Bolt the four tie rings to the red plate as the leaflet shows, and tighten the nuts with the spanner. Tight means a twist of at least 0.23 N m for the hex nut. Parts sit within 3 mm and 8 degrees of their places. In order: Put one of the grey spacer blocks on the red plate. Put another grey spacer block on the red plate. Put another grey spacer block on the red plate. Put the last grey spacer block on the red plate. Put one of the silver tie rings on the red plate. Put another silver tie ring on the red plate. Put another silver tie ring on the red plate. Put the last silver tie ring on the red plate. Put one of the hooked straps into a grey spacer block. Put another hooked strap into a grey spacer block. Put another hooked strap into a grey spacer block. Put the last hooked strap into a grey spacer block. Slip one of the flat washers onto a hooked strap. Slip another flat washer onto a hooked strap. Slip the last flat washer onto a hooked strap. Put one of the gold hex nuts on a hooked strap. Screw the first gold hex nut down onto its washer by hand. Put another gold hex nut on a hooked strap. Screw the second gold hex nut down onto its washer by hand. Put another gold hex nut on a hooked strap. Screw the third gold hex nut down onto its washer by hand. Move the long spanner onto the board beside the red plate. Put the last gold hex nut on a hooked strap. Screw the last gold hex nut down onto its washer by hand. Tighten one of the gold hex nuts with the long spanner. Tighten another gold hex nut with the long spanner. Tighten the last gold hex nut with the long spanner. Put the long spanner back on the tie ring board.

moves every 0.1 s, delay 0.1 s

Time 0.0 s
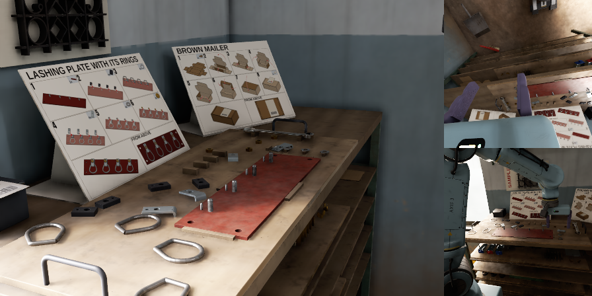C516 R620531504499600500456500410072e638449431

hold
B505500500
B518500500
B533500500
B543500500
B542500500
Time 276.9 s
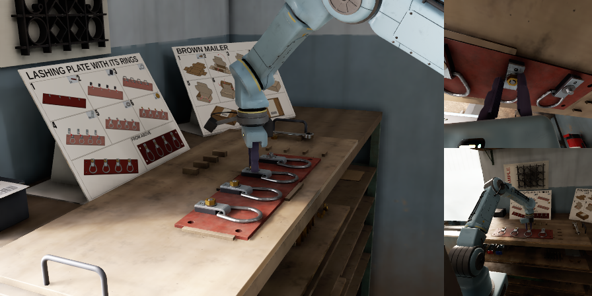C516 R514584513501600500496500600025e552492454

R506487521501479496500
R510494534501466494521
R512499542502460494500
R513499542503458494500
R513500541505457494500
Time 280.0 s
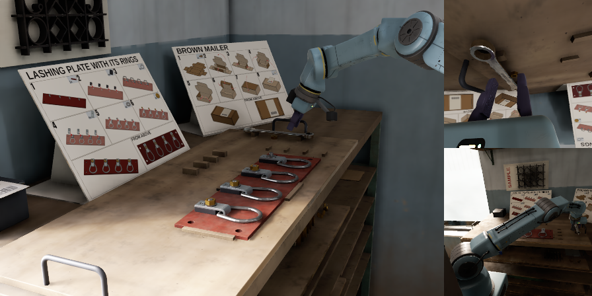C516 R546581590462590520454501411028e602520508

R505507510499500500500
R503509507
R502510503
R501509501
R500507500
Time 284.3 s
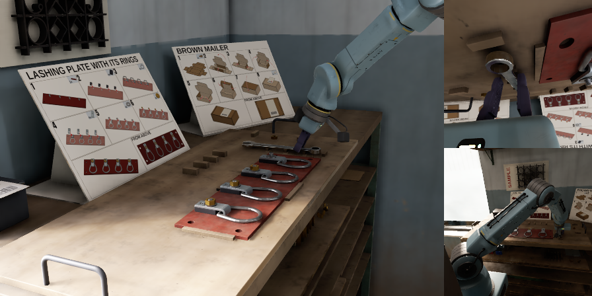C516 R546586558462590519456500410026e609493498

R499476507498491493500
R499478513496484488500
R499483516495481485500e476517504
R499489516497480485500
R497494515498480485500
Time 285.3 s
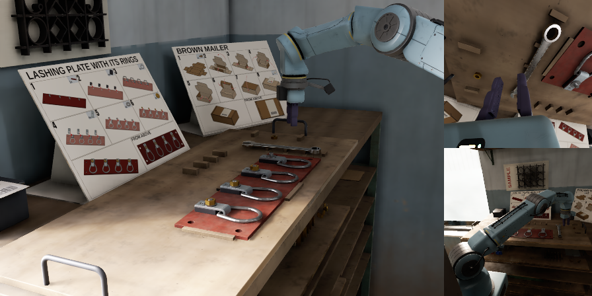C516 R545574572505600501519500402026e585518501

R503501512507474480500
R504499515511468477500
R501499524514465477500
R496500534517465479500
R489501542519465481500
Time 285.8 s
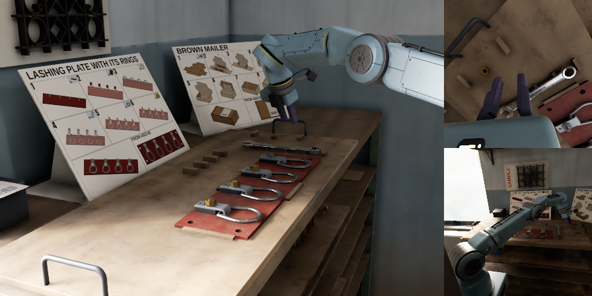C516 R546574583534588534570501428026e574527498

R486502542520467485500
R490505533518474490500
R495506521515480494500
R496508515512482496500
R497512510508487498500
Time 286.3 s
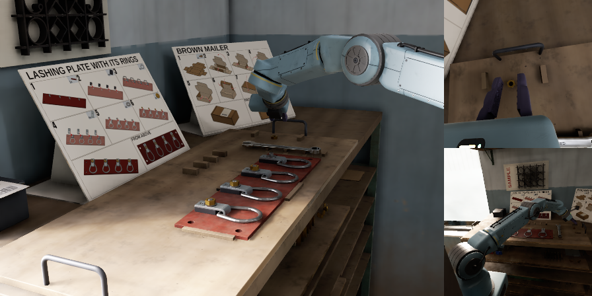C516 R542577599526565571594499466026e573524496

R499515505504493500500
R499512502502497500500
R500505501
hold
hold
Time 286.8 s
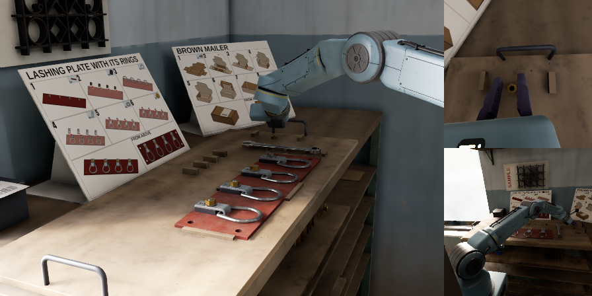C516 R542581600522562576596500473026e573524496

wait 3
R496503497500501500500
R493507495
R493511496500501500500
R496511498
R498511499
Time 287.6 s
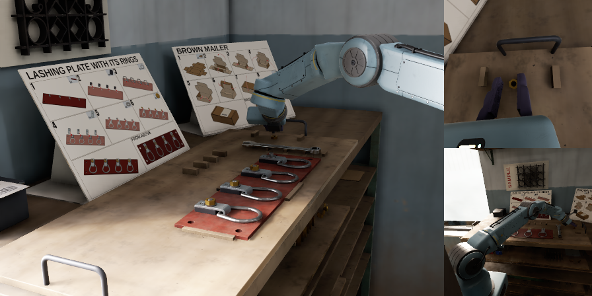C516 R540584599523562575596500471026e571528496

R499510500
R500507501
R500505500
hold
hold
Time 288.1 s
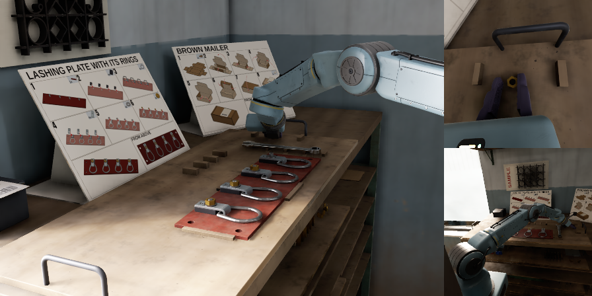C516 R539588599523562575596500471026e570530496

hold
R500501500500500500474
hold
R500500500
hold
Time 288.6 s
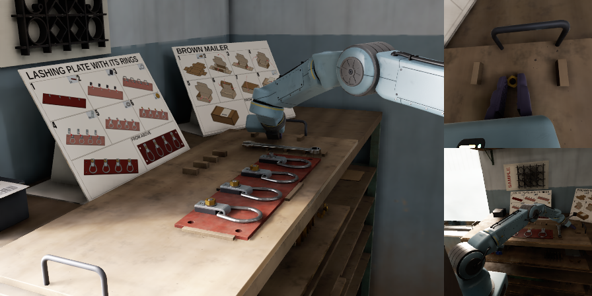C516 R539589599523562575596500471016e570530496

hold
hold
hold
hold
R500489500
R500478498
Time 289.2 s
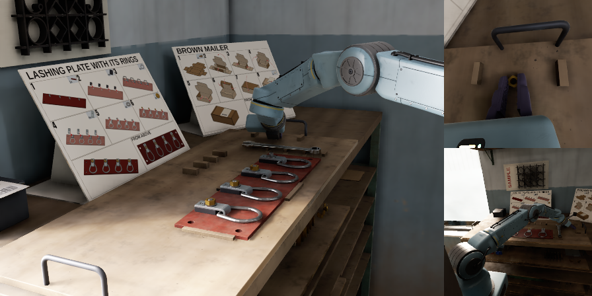C516 R539587599523562575596500471016e570529496

R499468490500497500500
R498465480500493500500e509446487
R498471471500489500500e510441482
R497485465499487501500
R496494462499487500500
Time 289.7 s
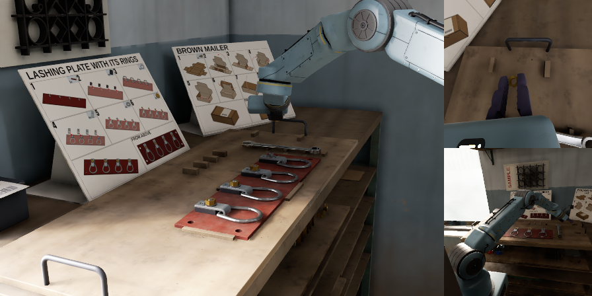C516 R538573589513561578599500483016e573509490

R496497460500486500500
R496499459500485500500
R496500458499485500500
R497501461499487500500
R498501465499488500500
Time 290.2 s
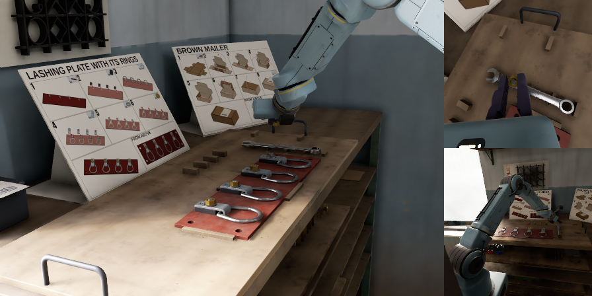C516 R535572565490562578599500513016e572486473

R497501467499488500500e520482499
R496500464500487500500e530482506
R495500457500484501500
R494501453500483501500
R494507454500483500500
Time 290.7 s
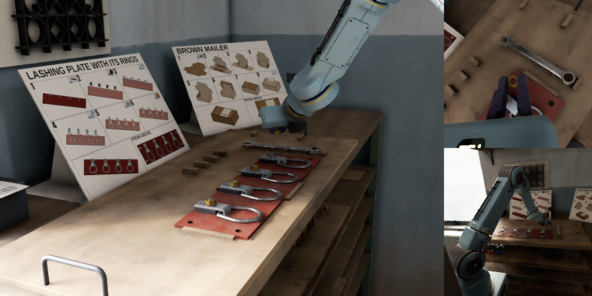C516 R533572543469562572592500539016e585476473

R495514462500486500500
R497516479500492500500
R498514494500497500500
R499509500
hold
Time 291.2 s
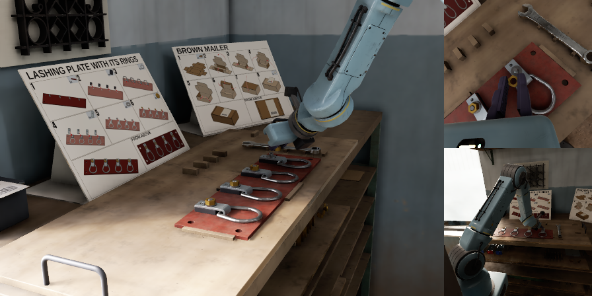C516 R531579533460562567586500551016e587478476

hold
hold
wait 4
R498500505
R495501510
R494502512499500500500
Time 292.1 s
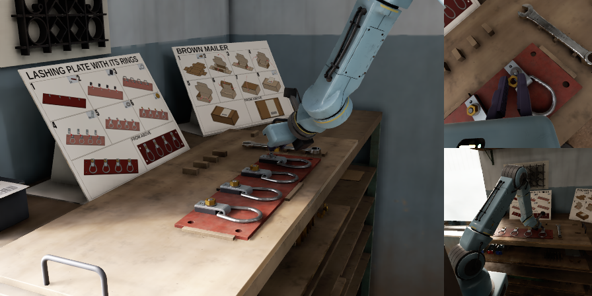C516 R530579535460562568586500551016e587479477

R494503510
R497504507
R499506503
R500506501
R500505500
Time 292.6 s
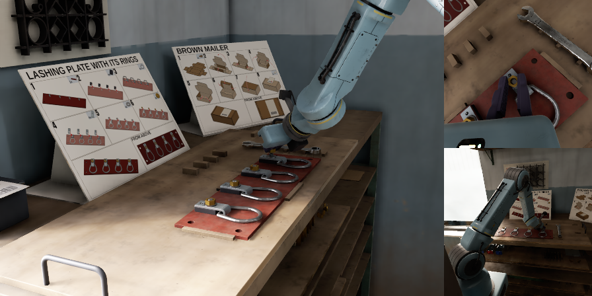C516 R528581538460562567586500551016e586481479

R500503500
R500501500
hold
hold
R501501499500510500500
R502500499500521500500
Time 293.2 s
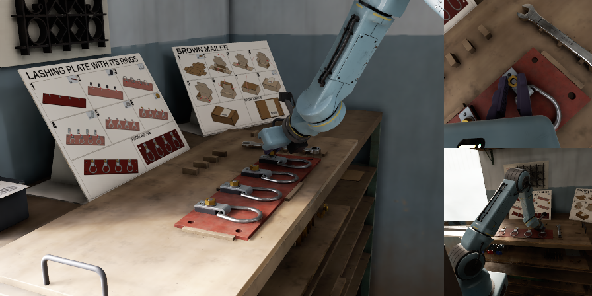C516 R528582538463562569588500547016e584482478

R501500499500526500500
R501500499501527500500e473507483
R501500499501527501500e484510496
R501499499501532501500e485515502
R501499499501538501500
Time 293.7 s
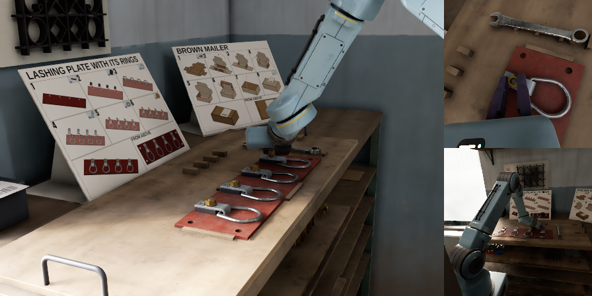C516 R529582537504562578600500496016e570486471

R501500498500537501500
R500500498501530501500
R500500499501520500500
hold
hold
